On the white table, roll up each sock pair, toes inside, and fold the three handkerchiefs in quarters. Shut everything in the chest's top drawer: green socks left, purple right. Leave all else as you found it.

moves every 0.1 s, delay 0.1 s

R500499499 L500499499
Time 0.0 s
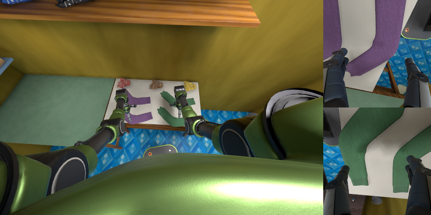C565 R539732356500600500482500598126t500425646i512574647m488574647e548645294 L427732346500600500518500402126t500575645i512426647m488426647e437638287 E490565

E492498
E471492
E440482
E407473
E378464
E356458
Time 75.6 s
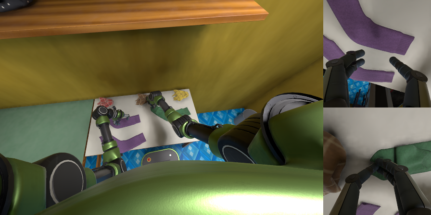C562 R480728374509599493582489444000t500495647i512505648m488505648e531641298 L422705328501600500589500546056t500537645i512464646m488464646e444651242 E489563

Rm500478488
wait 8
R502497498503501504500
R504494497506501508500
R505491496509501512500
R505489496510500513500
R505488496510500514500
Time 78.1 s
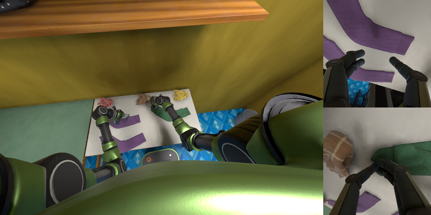C562 R482721372482597513580522444000t500495646i512505648m488505648e545649279 L422705328501600500589500546056t500537645i512464646m488464646e444651242 E489563

R514487490510499514500
R516491488511500516500
R518494487512500517500
R519497487512500516500
R520498486511500515500
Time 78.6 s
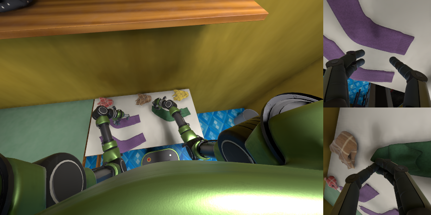C562 R488717368462589526574546450000t500496646i512505648m488505648e551651266 L422705328501600500589500546056t500537645i512464646m488464646e443651242 E489563

R519499486511500515500
R519500486511500515500
R519503487510501514500
R519506488509501513500
R518508488508501512500
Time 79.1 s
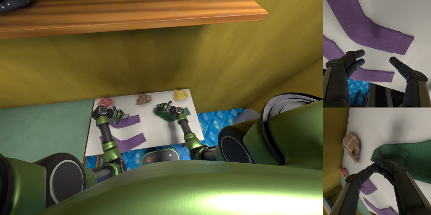C562 R495718363446575537562566458000t500496646i512505648m488505648e554652258 L422705329501600500589500546056t500537645i512464646m488464646e443651243 E489563

R517510488508500511500
R516510488507500509500
R515508489505500507500
R513506491504500505500
R510504493
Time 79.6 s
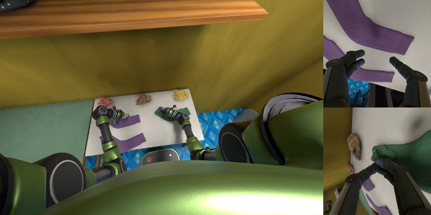C562 R501721359436563544552577464000t500496646i512505648m488505648e554652257 L422705329501600500589500546056t500537645i512464646m488464646e443651243 E489563

R506503495
hold
hold
hold
hold
hold
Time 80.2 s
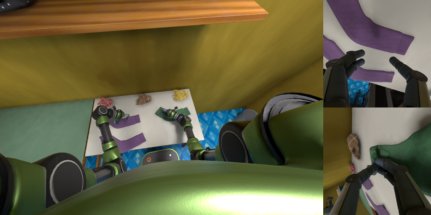C562 R503722358435562545551579465000t500496646i512505648m488505648e554652257 L422705329500600500589500546056t500537645i512464646m488464646e443651243 E489563

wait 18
R504500497500500501500
R506501496
R506501495
hold
hold
hold
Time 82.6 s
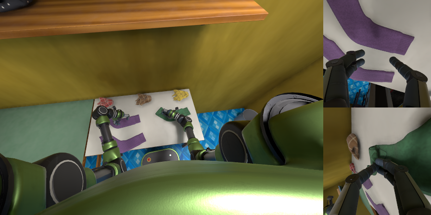C562 R505723357435561545550579465000t500496646i512505648m488505648e554651256 L422705329500600500589500546056t500537645i512464646m488464646e443651243 E489563

hold
R502498499t500522486i500482490m500482490
R503496498499501499500t500504494i500499496m500499496
R503493497496500494500t500487499i500515499m500515499
R502490497493500489500t500475500i500522500m500521500
R500488498490500485500t500473501i500524500m500523500
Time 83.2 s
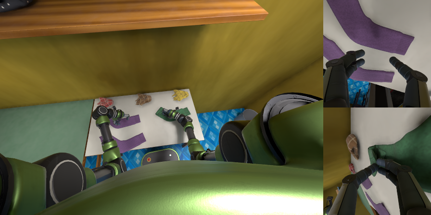C562 R505721356438566542554575463014t500485645i512515646m488516647e554651253 L422705329500600500589500546056t500537645i512464646m488464646e443651243 E489563

R500487500488500483500t500484501i500514500m500514500
R498488501488500483500t500495500m500506500
R497487503488501482500
R495488504488501482500
R494488505488501482500
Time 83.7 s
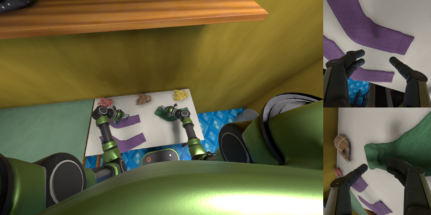C562 R505717356456585530570553452042t500470645i512529646m488529647e555651251 L422705329500600500589500546056t500537645i512464646m488464646e443651243 E489563

R493490506488500482500
R492492506487500482500
R491495507487500482500
R490497507487501482500
R489498508487501482500
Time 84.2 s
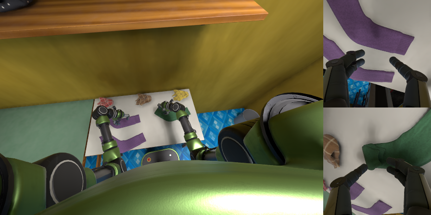C562 R501715359482598512580522445042t500470645i512529646m488529647e554652260 L422705329500600500589500546056t500537645i512464646m488464646e443651243 E489563

R488499508487501481500
R487500509488500482500
R486500509489500483500
R488501508491500486500
R491501506493500489500
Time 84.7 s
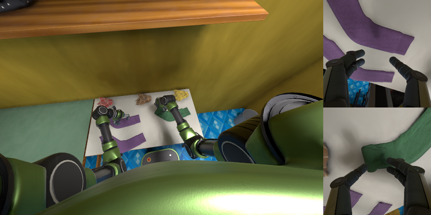C562 R497715362503600498582496443042t500470645i512529646m488529647e547650275 L422705328500600500589500546056t500537645i512464646m488464646e443651242 E489563

R495500503
R497500501498500497500
hold
hold
hold
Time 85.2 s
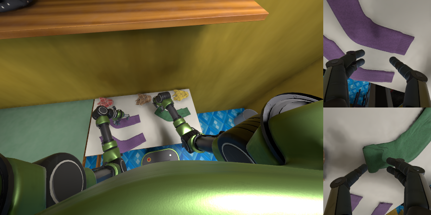C562 R496715363509599494582489443042t500470645i512529646m488529647e544649279 L422705328501600500589500546056t500537645i512464646m488464646e443651242 E489563

R497502502t500504500i500496500m500496500
R494506504499500500500t500505500m500495500
R491510506t500505500i500496500m500495500
R490514507499500499500t500502500i500499500m500498500
R491517505t500508498i500494499m500494498
R494518504t500502500i500499500m500498500
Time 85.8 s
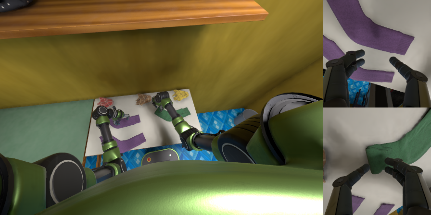C562 R493720365510599493582488444031t500476645i512524646m488523646e541648284 L422705328501600500589500546056t500537645i512464646m488464646e443651242 E489563

R497518502500500500500t500506498i500495499m500495499
R499517500t500497501i500500501m500501501
hold
R500506499
hold
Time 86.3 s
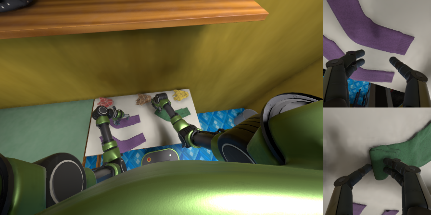C562 R492726366510599493582488444029t500476645i512523647m488522647e540647286 L422705328501600500589500546056t500537645i512464646m488464646e443651242 E489563

Rm500501500
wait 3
R501500499
R501501500
R501502500
R500502500
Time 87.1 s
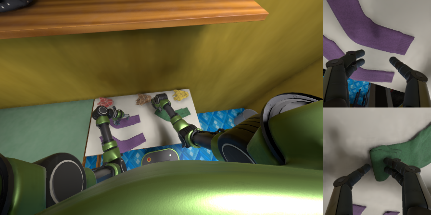C562 R492726366510599493582488444030t500476645i512523647m488523647e540647286 L422705328501600500589500546056t500537645i512464646m488464646e443651242 E489563

R500503499
hold
R501503499
hold
R501503499
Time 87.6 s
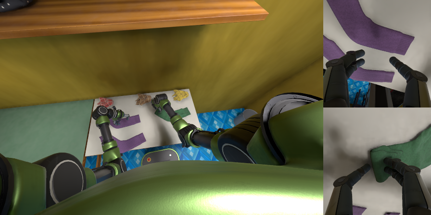C562 R492728366510599493582488444030t500476645i512523647m488523647e540647286 L422705328501600500589500546056t500537645i512464646m488464646e443651242 E489563

R500503499
R501499499i500501500
R501499499
R501499499
hold
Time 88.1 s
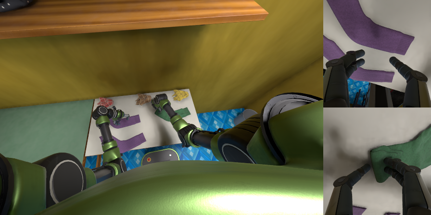C562 R492728366510599493582488444030t500476645i512523647m488523646e540647286 L422705328501600500589500546056t500537645i512464646m488464646e443651242 E489563

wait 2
Rt500501500i500499500
R502500498t500505500i500495500m500495500
R503500497
R503500497500500500500t500505500i500495500m500495500
R503500497t500505500i500495500m500495500
R504500497t500505500i500495500m500495500
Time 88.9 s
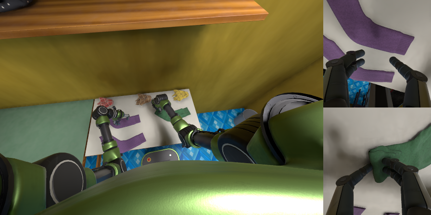C562 R492727365510599493582487444019t500482645i512518647m488518647e540647286 L422705328501600500589500546056t500537645i512464646m488464646e443651242 E489563

R504499497502500503500t500505500i500495500m500495500
R505499496505500507500t500505500i500495500m500495500
R505499496508500512500t500505500i500495500m500495500
R506499495511500516500t500505500i500494500m500495500
R507498495513500518500t500505500i500494500m500495500
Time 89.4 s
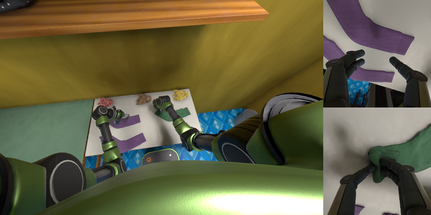C562 R494727364500600499582499443007t500489646i512512647m488512647e545649279 L422705328501600500589500546056t500537645i512464646m488464646e443651242 E489563

R507499495514500520500t500506500i500494500m500494500
R506499495515500520500t500506499i500493499m500494499
R505500496514500519500t500502499i500493499m500494499
R504500497512500517500i500497499m500493499
R502500499509501512500
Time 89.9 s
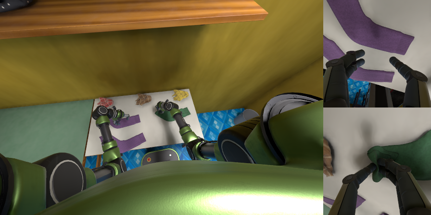C562 R495726363473594518578533447003t500488647i512508648m488507648e551651267 L422705329501600500589500546056t500537645i512464646m488464646e443651243 E489563

R501500499m500493499
Rt500505498i500497499m500497499
R500500500t500514494i500490496m500491496
Rt500522489i500484493m500484492
Rt500528484i500479490m500480489
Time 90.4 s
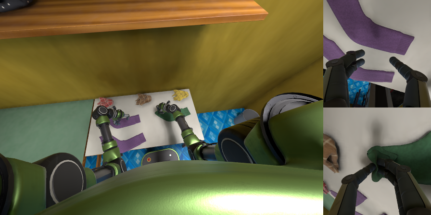C562 R496726363469593521576537447000t500489646i512507647m488506647e552651265 L422705329500600500589500546056t500537645i512464646m488464646e443651243 E489563

Ri500480490
Rm500480489
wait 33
R501498499501500502500
R502495498502499503500
R504491497504499506500
R505487495505499508500
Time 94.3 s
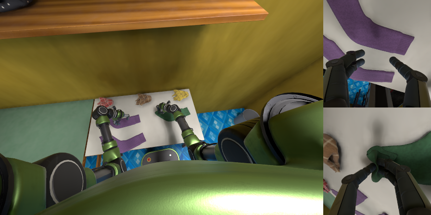C562 R496725363467591523576540448000t500489646i512507647m488506647e552652264 L422705329501600500589500546056t500537645i512464646m488464646e443651243 E489563

R509485493507500510500
R511485491508500512500
R514486490509500513500
R515489489509500513500
R517492488509500513500
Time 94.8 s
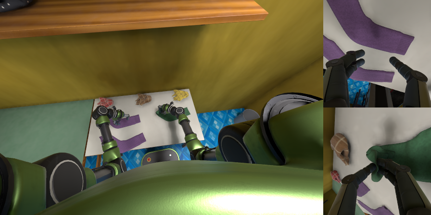C562 R500720360453582532568557454000t500489646i512507647m488506647e554651256 L422705329501600500589500546056t500537645i512464646m488464646e443651243 E489563

R517495488510500513500
R518500487509500513500
R517503488509500513500
R517507488509501513500
R516509488509501512500
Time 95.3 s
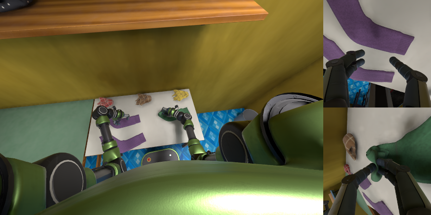C562 R506719356439568541556573462000t500489646i512507647m488506647e554651252 L422705329501600500589500546056t500537645i512464646m488464646e443651243 E489563

R515510489507500510500
R514510490505500508500
R511509492504500505500
R508507494
R505504496502500502500
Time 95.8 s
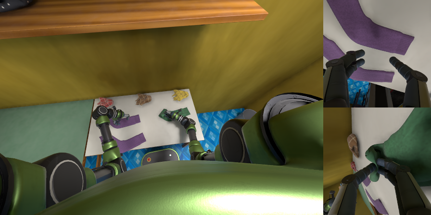C562 R511723352433558546548582468000t500489646i512507647m488506647e553651253 L422705329500600500589500546056t500537645i512464646m488464646e443651243 E489563

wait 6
R500500499
hold
hold
hold
R500499499496500495500t500523487i500484491m500483491
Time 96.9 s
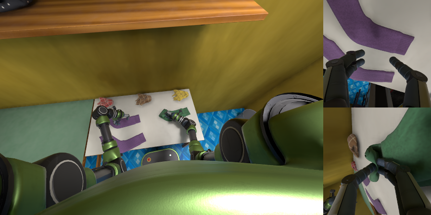C562 R512724352432557546547582468000t500489646i512507647m488506647e553651254 L422705329500600500589500546056t500537645i512464646m488464646e443651243 E489563

R501498498492501490500t500509494i500497496m500497496
R502497497489501484500t500492498i500512499m500512499
R504496496487501482500t500486500i500517501m500517500
R505496496487500480500t500483501i500517501m500518501
R506496496486500480500t500490501i500510501m500510501
